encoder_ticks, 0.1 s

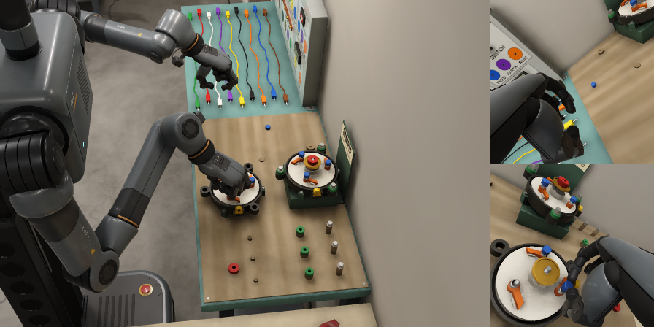R joints 7 10 -54 116 -26 -104 73, 431 -31 68, 0 0 -100, 91 -41 0, 2, tips 17 31 108, 25 55 110, 6 45 64, -14 43 57. L joints -22 57 -5 142 26 -69 42, 425 301 117, 0 0 -100, -100 -1 0, 9, tips 17 -29 108, 25 -64 109, 6 -44 75, -13 -40 67. Torso joints 725. Base. Camera 367 -922 1148, 7 67 -74, 99 -10 1
2132,2166,1433,3369,1756,865,2876,2,17,31,108,25,55,110,6,45,64,-14,43,57,1796,2696,1993,3668,2346,1266,2522,9,17,-29,108,25,-64,109,6,-44,75,-13,-40,67,725,0,0,2048

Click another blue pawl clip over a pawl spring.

2131,2164,1433,3367,1757,865,2875,0,18,35,106,25,51,107,6,44,64,-13,43,57,1796,2696,1993,3668,2345,1267,2521,8,17,-29,108,26,-63,109,6,-43,74,-13,-40,66,725,0,0,2048
